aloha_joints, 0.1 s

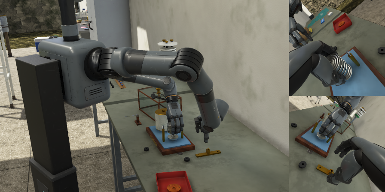R joints 61 89 -112 100 11 26 51, 482 -319 131, 8 14 -99, 52 84 16, 64, tips 17 6 123, 27 87 125, 6 87 125, -13 40 67. L joints 58 14 -67 65 97 -65 -69, 492 -117 91, -5 -2 -100, 47 88 -4, 49, tips 18 -13 124, 26 -79 125, 6 -79 125, -15 -72 121. Torso joints 833. Base. Camera -629 -1216 837, 61 71 -34, 74 -67 -6
[1.013, 0.236, -1.177, 1.141, 1.688, -1.128, -1.201, 0.51, 0.018, -0.013, 0.124, 0.026, -0.079, 0.125, 0.006, -0.079, 0.125, -0.015, -0.072, 0.121, 1.062, 1.555, -1.958, 1.741, 0.185, 0.457, 0.884, 0.67, 0.017, 0.006, 0.123, 0.027, 0.087, 0.125, 0.006, 0.087, 0.125, -0.013, 0.040, 0.067, 0.833, 0.000, 0.000, 0.000]

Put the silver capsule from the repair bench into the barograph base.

[1.001, 0.210, -1.179, 1.092, 1.683, -1.120, -1.234, 0.35, 0.018, -0.027, 0.123, 0.026, -0.070, 0.124, 0.005, -0.074, 0.125, -0.015, -0.072, 0.121, 1.062, 1.555, -1.958, 1.741, 0.185, 0.458, 0.884, 0.67, 0.016, 0.006, 0.123, 0.027, 0.087, 0.125, 0.006, 0.087, 0.125, -0.013, 0.040, 0.066, 0.833, 0.000, 0.000, 0.000]
